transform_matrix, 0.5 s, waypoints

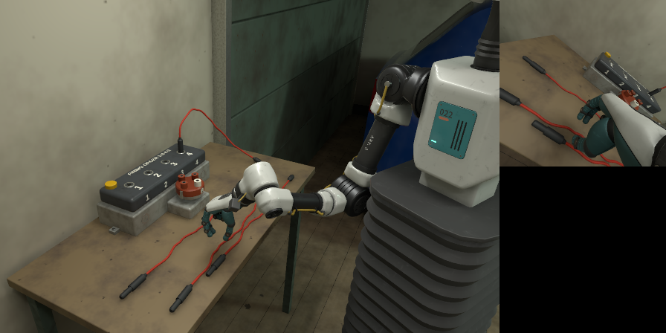R 453 -353 902, 4 -1 -100, 51 -86 3, 29, tips 15 24 125, 23 69 125, 6 69 126, -10 40 66, -21 39 59. Base. Camera 874 400 1567, -50 -73 -47, -83 56 3
matrix: 0.861 0.508 0.041 0.453 0.508 -0.861 -0.007 -0.353 0.031 0.027 -0.999 0.902; gripper: 0.029; thumb: 0.015 0.024 0.125; index: 0.023 0.069 0.125; middle: 0.006 0.069 0.126; ring: -0.010 0.040 0.066; little: -0.021 0.039 0.059
base: 0.000 0.000 0.000

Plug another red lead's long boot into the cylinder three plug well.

matrix: 0.867 0.492 0.080 0.459 0.490 -0.871 0.042 -0.332 0.091 0.003 -0.996 0.866; thumb: 0.015 0.024 0.124
